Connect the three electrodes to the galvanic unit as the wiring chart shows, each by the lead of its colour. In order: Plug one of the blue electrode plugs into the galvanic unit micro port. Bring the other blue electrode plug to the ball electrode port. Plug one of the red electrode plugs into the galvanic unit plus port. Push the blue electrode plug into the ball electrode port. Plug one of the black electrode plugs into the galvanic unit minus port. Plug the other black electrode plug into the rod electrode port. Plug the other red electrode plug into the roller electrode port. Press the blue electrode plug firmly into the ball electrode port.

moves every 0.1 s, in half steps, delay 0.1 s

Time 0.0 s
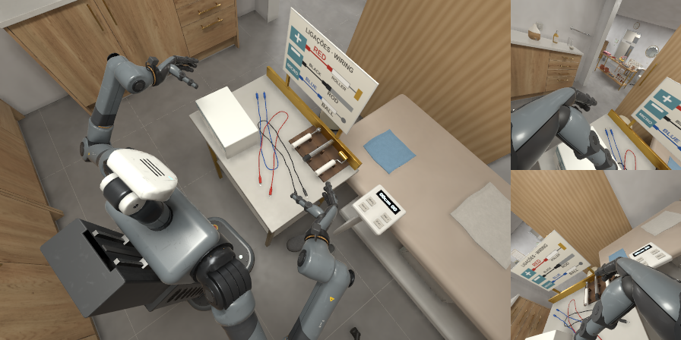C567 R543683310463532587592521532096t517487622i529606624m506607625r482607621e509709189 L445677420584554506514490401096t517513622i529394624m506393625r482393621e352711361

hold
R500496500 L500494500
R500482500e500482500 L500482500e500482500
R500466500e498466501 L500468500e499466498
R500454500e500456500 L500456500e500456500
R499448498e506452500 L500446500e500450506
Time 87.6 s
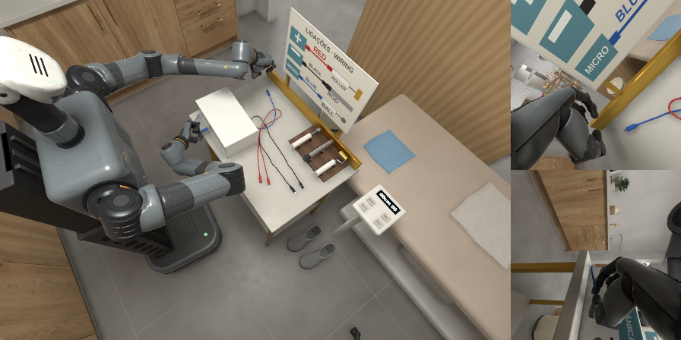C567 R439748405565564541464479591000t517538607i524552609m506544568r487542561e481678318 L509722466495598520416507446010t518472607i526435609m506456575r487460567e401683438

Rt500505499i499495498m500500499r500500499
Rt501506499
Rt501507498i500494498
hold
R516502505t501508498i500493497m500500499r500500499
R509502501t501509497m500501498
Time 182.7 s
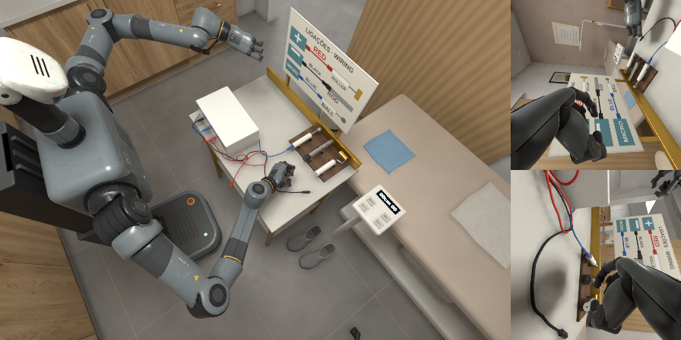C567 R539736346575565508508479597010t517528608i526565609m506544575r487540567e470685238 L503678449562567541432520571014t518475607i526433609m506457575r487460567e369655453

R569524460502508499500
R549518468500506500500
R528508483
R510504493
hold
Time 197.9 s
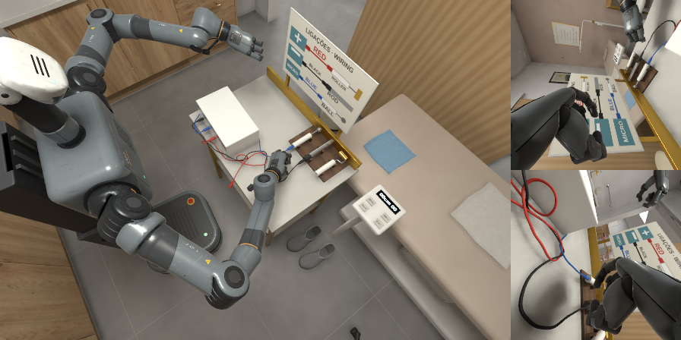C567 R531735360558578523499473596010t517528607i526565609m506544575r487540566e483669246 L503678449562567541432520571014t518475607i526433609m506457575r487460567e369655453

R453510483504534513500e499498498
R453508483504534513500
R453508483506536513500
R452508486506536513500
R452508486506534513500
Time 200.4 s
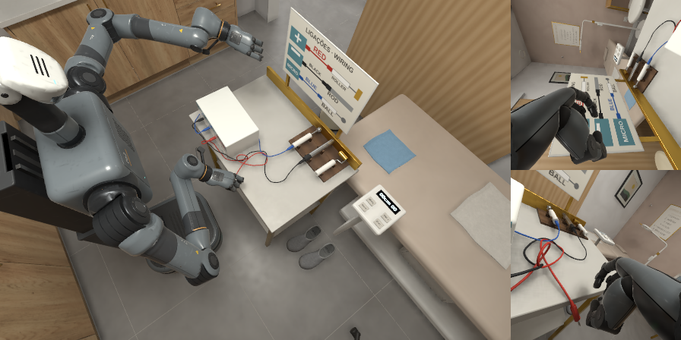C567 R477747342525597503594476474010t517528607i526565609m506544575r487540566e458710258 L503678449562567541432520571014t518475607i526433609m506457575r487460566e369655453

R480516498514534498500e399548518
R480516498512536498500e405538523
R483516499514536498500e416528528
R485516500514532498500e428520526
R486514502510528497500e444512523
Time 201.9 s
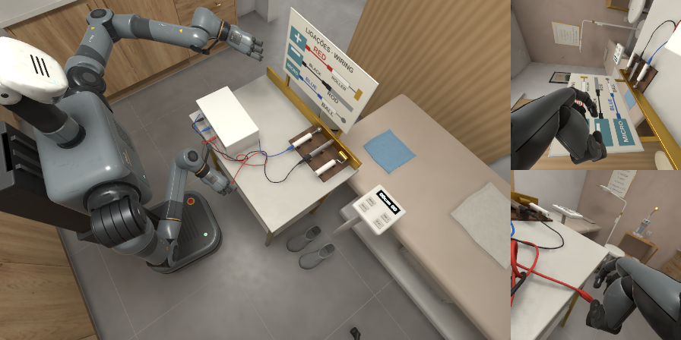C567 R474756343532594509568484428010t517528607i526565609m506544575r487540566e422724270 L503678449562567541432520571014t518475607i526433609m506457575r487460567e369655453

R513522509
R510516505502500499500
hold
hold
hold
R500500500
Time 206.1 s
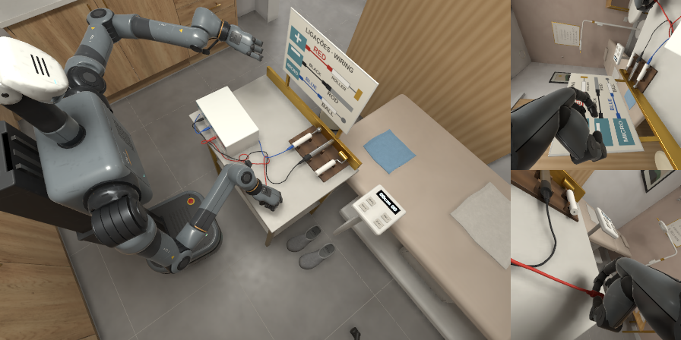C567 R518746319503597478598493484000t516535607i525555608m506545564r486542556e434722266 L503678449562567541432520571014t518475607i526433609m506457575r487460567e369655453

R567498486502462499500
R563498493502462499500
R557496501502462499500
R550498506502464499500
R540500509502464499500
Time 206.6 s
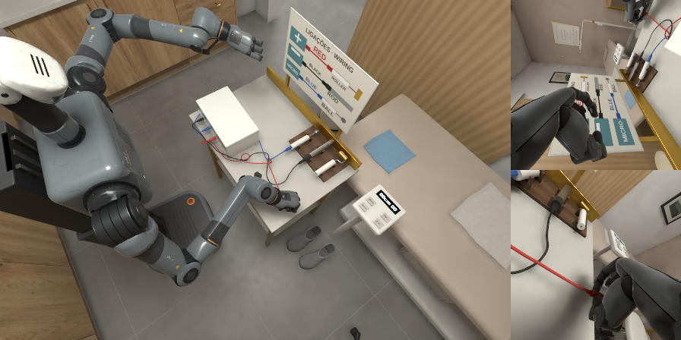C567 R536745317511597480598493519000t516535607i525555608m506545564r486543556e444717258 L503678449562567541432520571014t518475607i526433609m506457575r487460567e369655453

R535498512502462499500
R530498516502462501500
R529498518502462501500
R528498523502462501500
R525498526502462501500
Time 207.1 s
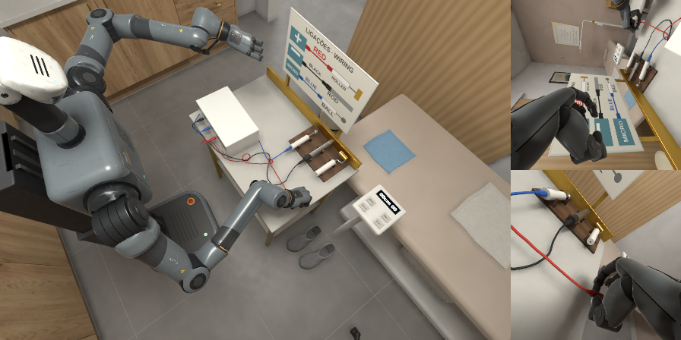C567 R546744321517597485585493552000t517535607i525555608m506545564r486543556e452711253 L503678449562567541432520571014t518475607i526433609m506457575r487460567e369655453

R523496528502462501500
R524496530502462499500
R523496533502462499500
R521496533501462502500
R521494533501462502500
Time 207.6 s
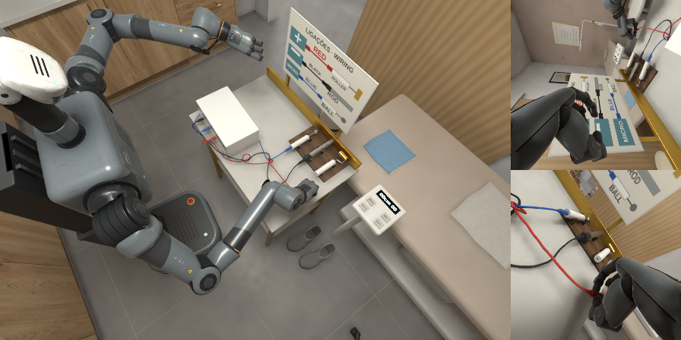C567 R552742329522597492562493578000t517535607i525555608m506545564r486543556e462705253 L503678449562567541432520571014t518475607i526433609m506457575r487460567e369655453

R519492534502462501500
R518494532502462501500
R518492532501462502500
R516492533501462502500
R516490533502462501500
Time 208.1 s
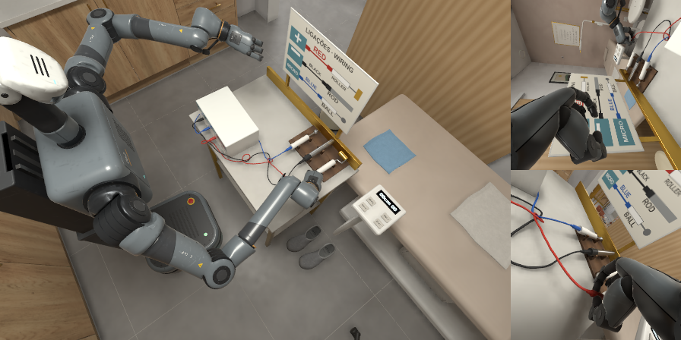C567 R558740339523597499531493595000t517535607i525555608m506545564r486543556e473697258 L503678449562567541432520571014t518475607i526433609m506457575r487460567e369655453

R515490535502462501500
R515490535501462502500
R516488537501460502500
R516488533500464500500
R513490528500470500500
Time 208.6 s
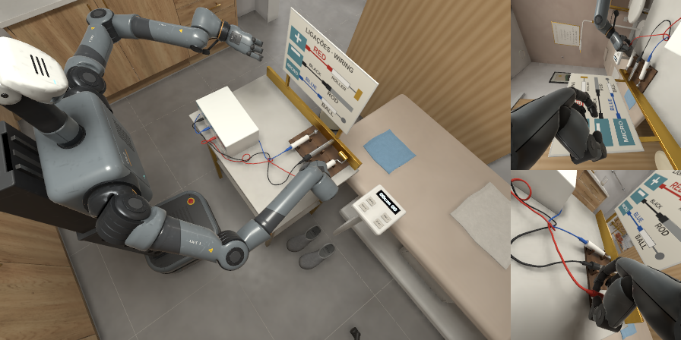C567 R562738348520598508495493600000t517535607i525555608m506545564r486543556e483690270 L503678449562567541432520571014t518475607i526433609m506457575r487460566e369655453

R508494520500480500500
R503496510500490500500
hold
hold
hold
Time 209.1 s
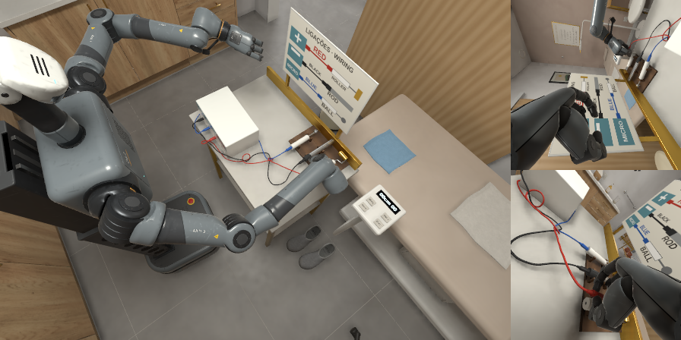C567 R564736353519598510479494598000t517535607i525555608m506545564r486543556e487685280 L503678449562567541432520571014t518475607i526433609m506457575r487460567e369655453

hold
hold
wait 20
R496510495501498502500
R491522492
R486532490501496502500t505513493
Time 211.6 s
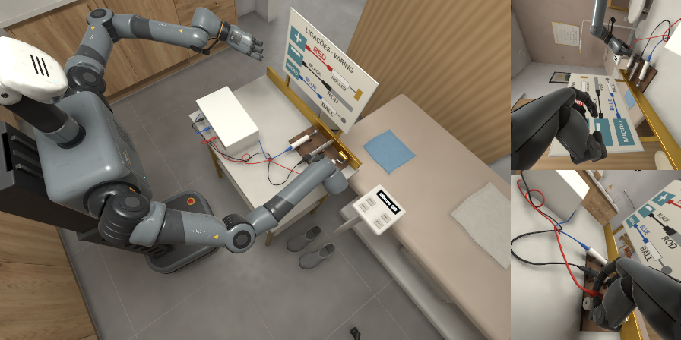C567 R564737353519598511479493598000t517535607i525555608m506545564r486543556e487685280 L503678449562567541432520571014t518475607i526433609m506457575r487460567e369655453

R486536490501494502500
R488536489501494502500
R489528493501496502500
R494522495
R499516498
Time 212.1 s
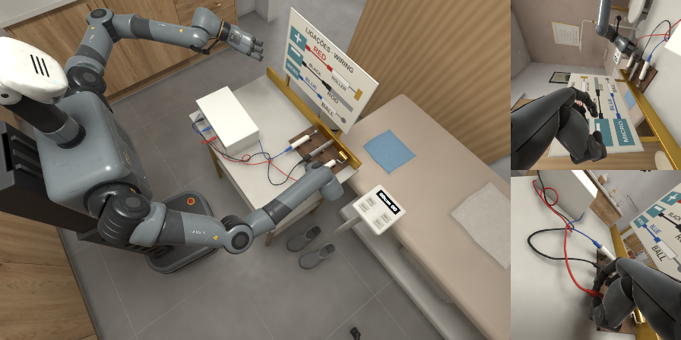C567 R561746350517598512475493597000t517535607i525555608m506545564r486543556e485688279 L503678449562567541432520571014t518475607i526433609m506457575r487460566e369655453

R500508500
hold
hold
hold
R502498499
R503498503
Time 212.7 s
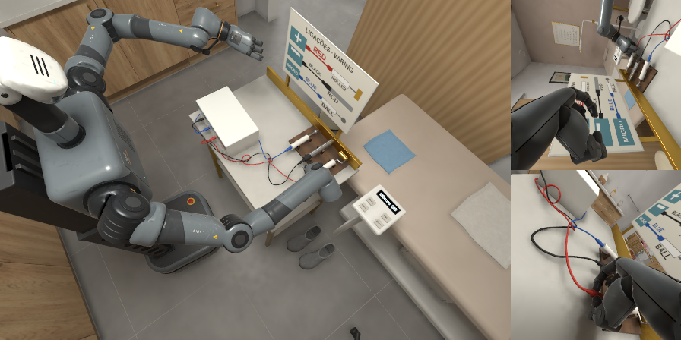C567 R561748350516598512475493597000t517535607i525555608m506545564r486543556e485689280 L503678449562567541432520571014t518475607i526433609m506457575r487460567e369655453

R506498505
R506498505500498500500
R507500504
R509500508500498500500
R511500507500496500500
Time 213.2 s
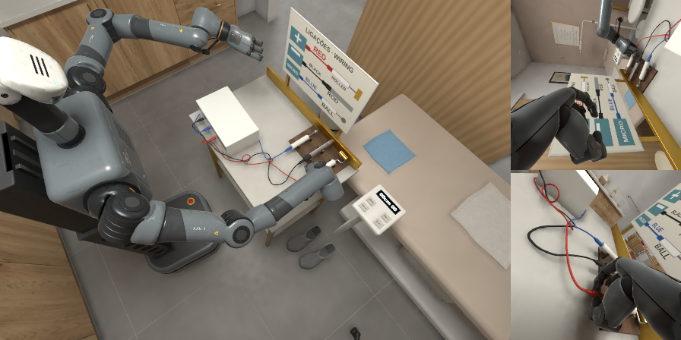C567 R562748351516598512474493596000t517535607i525555608m506545564r486543556e486687283 L503678449562567541432520571014t518475607i526433609m506457575r487460566e369655453

R510500505
hold
R507500504
R507500504
R507500504
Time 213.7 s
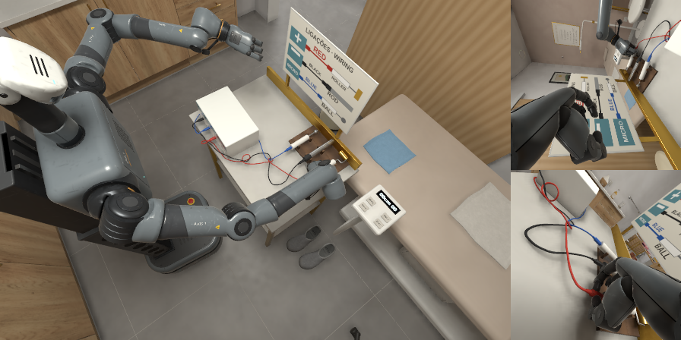C567 R564748352516598512473493596000t518535606i525555608m506545564r486543556e487684288 L502678449562567541432520571014t518475607i526433609m506457575r487460567e369655453

hold
R507500504
hold
R502502501
hold
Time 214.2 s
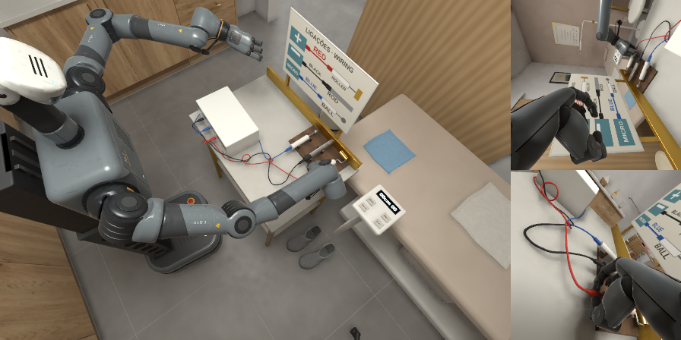C567 R564748352516598512472493596000t518535606i525555608m506545564r486543556e488683290 L502678449563567541432521571014t518475607i526433609m506457575r487460567e369655453

hold
R502500501
hold
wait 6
Rt502507497i500493496
Rt500499500i500499500
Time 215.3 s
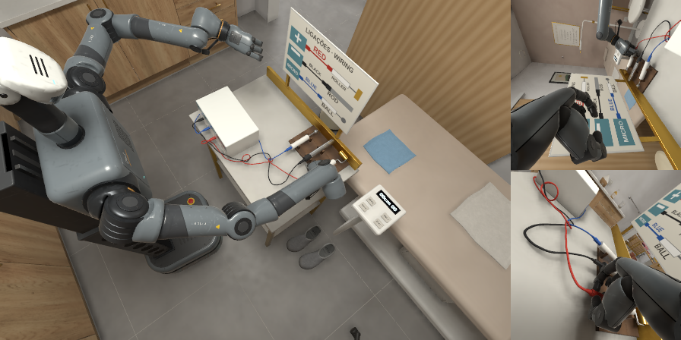C567 R564748352516598512473493596000t518535606i525555608m506545564r486543556e488684288 L502678449562567541432520571014t518475607i526433609m506457575r487460567e369655453

Ri500501500
R502502499t500499500i500502500
Rt500499500i500502500
Rt500498500i500503500
Rt500496500i500504500
R498500501
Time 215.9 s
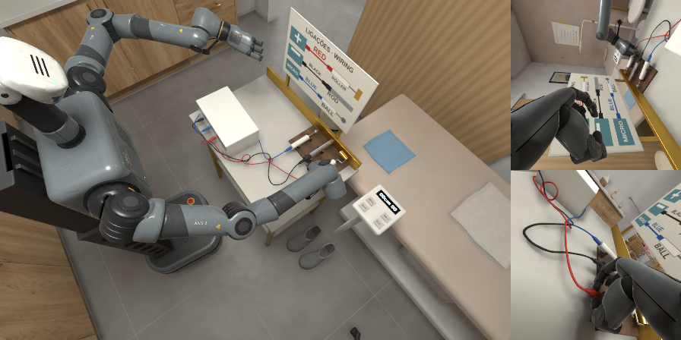C567 R564748352516598512473493596003t518532607i525558609m506545564r486543556e488684289 L503678449562567541432520571014t518475607i526433609m506457575r487460566e369655453

Rt500499500i500503500m500499502r500499502
Ri500502500m500500506r500498506
R497500497t500501501m500498507r500497506
R493500492m500499507r500498507
R485502486m500500506r500499505
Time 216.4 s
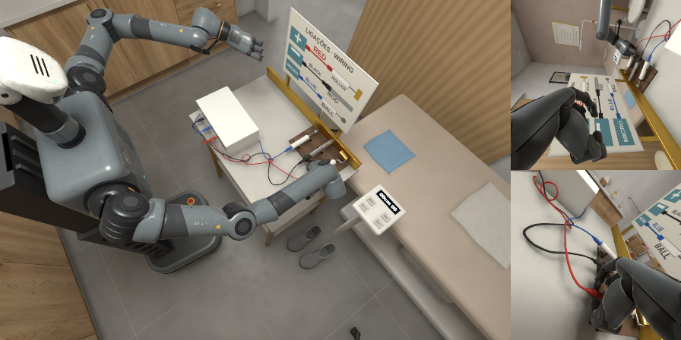C567 R564748352516598512473493596007t518530607i525562609m506544569r487541561e487684288 L503678449562567541432520571014t518475607i526433609m506457575r487460567e369655453

R477502480
R473504481
R478502484r500500501
R486502490
hold
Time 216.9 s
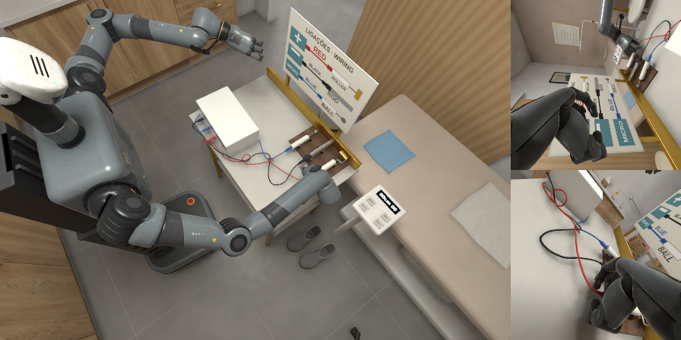C567 R558749348516598512473493596007t518530608i525563609m506544574r487540566e484690277 L503678449562567541432520571014t518475607i526433609m506457575r487460567e369655453

hold
hold
hold
hold
Rt499505500i499495500
hold
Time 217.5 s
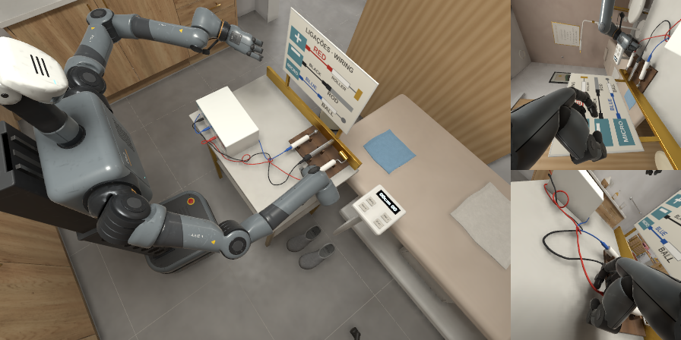C567 R558749347516598512473493596007t518530608i525563609m506544574r487540567e483691276 L503678449562567541432520571014t518475607i526433609m506457575r487460567e369655453

hold
Rt500503500i499495500
Ri499495500
Rt500502500
Rt500503500i499495500
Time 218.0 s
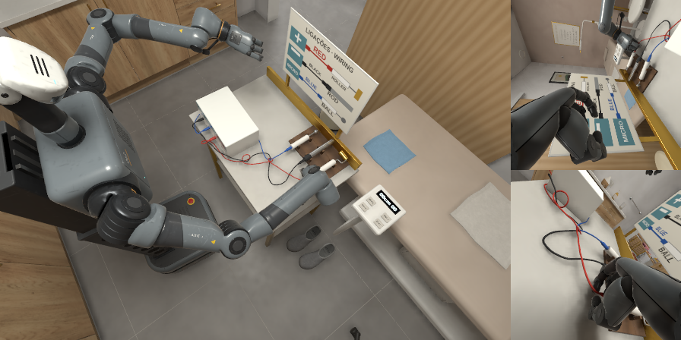C567 R558749347516598512473493596000t517535608i525555609m506544574r487540567e483691276 L503678449562567541432520571014t518475607i526433609m506457575r487460567e369655453

Rt500504500i499495500
R498500501t500504500i499495499
R499500502t500505500i499494498
R506500506t501502499i500497498
R520500517t501505497i500494496m500500499r500500498
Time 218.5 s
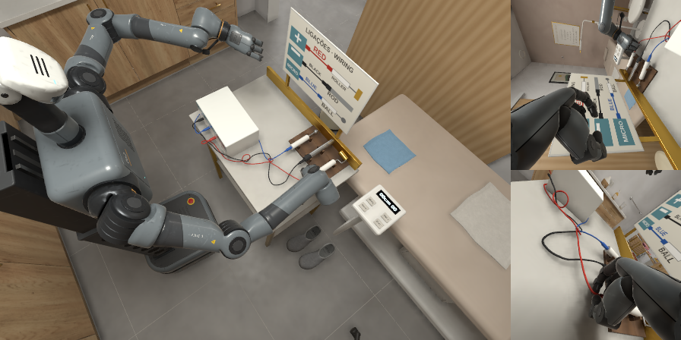C567 R558749348516598512473493596000t517537609i524552610m506544574r487540567e483691276 L503678449562567541432520571014t518475607i526433609m506457575r487460566e369655453

R522500518t501508495i499492494m500500497r500500497
R519498513t501509496i500491495
Rm500500497r500500497
R509500510m500500497r500500497 L504504505
Rm500500497
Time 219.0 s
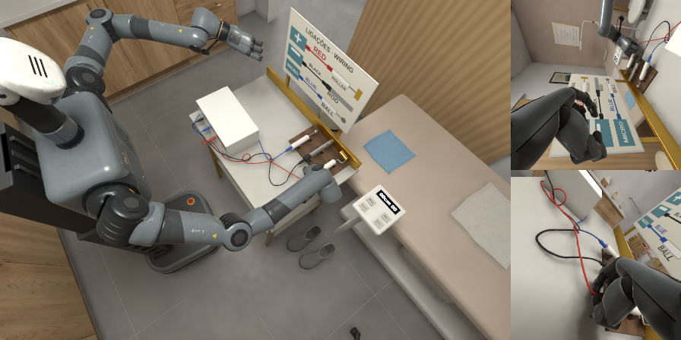C567 R560749349516598512473493596000t518537607i524550609m506544571r487540563e485688281 L502678448563567541432520571014t518475607i526433609m506457575r487460567e369655453

R507498510500498500500m500500497r500500497
Rm500500497
R509498510500500500500m500500497r500500497 L505504503
R506498506t500507497i500495496m500500499r500500499
R502498501500500500500t499501499i500503499m500500503r500500503
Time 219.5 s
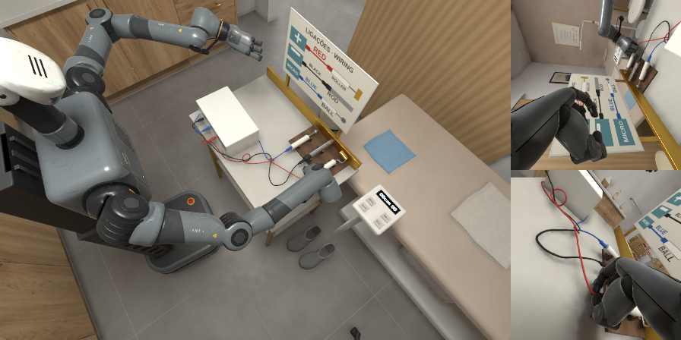C567 R560749349516598512472493596000t518537607i524550609m506544566r487540559e485688282 L502678449563567541432520571014t518475607i526433609m506457575r487460567e369654453

R500500500t499493501i501512500m500500506r500499506 L504502501
Rt499490502i501514501m500500506
Rt499490501i501513501m500500506r500500505
Rt500495500i501506501r500501503
R499490496m500500502 L501498498
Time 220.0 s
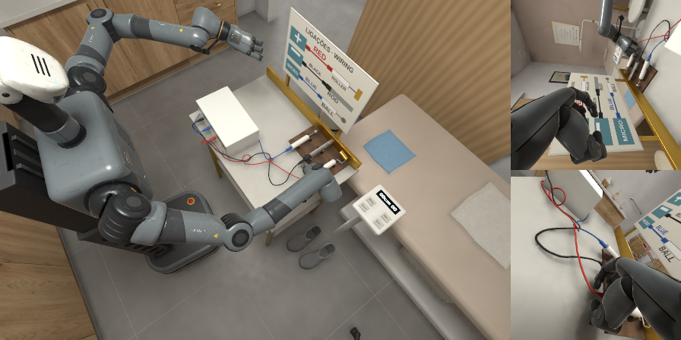C567 R560750350516598512472493596010t517528608i526564609m506544574r487539565e485689281 L503678449562567541432520570014t518475607i526433609m506457575r487460567e368655453

R501480498 L501500498
R504466499i500499500
R504452501
R495446512503498497500
R482450529508496491500
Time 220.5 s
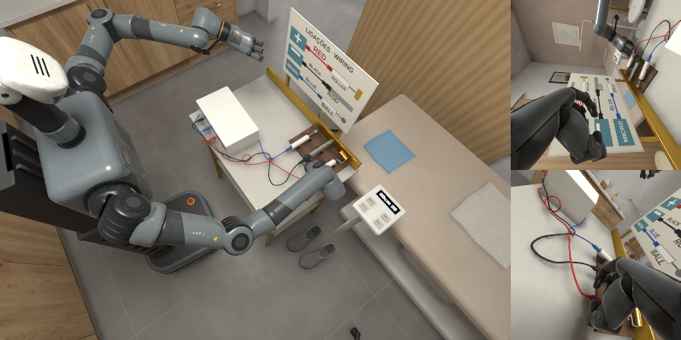C567 R560741350516598512472493596010t517527608i526565609m506544575r487540567e486688278 L503678449562567541432520571014t518475607i526433609m506457575r487460567e369655453

R470466547512494484500 L498498501
R462486562516494478500
R457500570520492475500
R453504571520492475500e471536488
R453502571519492473500e472532492
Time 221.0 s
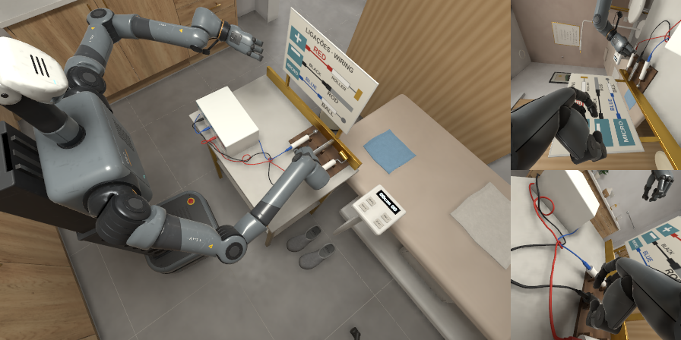C567 R551735365532591526464486592010t517527608i526564609m506544575r487540567e481694273 L503678449562567541432520571014t518475607i526433609m506457575r487460567e369655453

R453502571518492471500
R457506563517492474500 L498500501
R463512555514492477500
R474516539512494484500
R487524519
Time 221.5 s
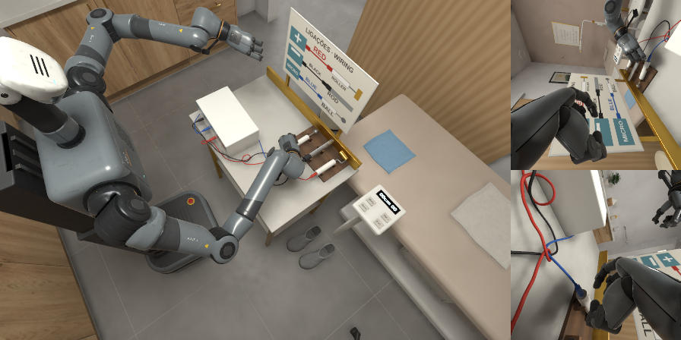C567 R540736383549576542454482587010t517527608i526564609m506544575r487540567e474702273 L503678449562567541432520571014t518475607i526433609m506457575r487460567e369655453

R497522503501500498500
R500512500
hold
hold
R498508501
R498520501
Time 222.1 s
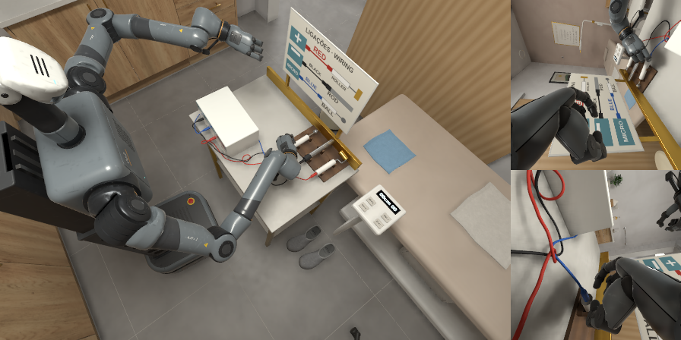C567 R540740384550575543453482586010t517528608i526564609m506544575r487540567e472704275 L503678449562567541432520571014t518475607i526433609m506457575r487460566e369655453

R499526498
R499522498501502502500
R500512500
R500504500
hold
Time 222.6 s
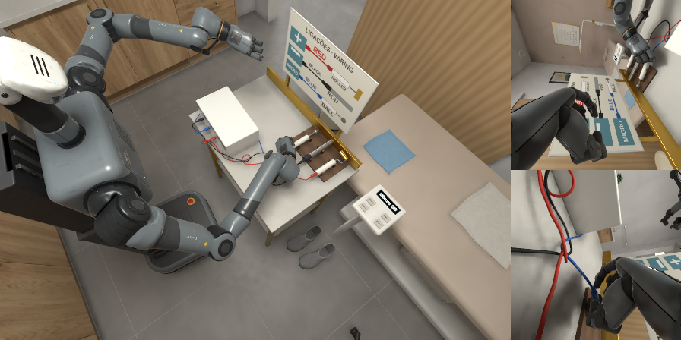C567 R540745384550575543454481587010t517528608i526564609m506544575r487540567e471705276 L503678449562567541432520571014t518475607i526433609m506457575r487460567e369655453

hold
Rt500505500i499495500
hold
Ri499495500
Ri499495500
Rt500501500i499495500
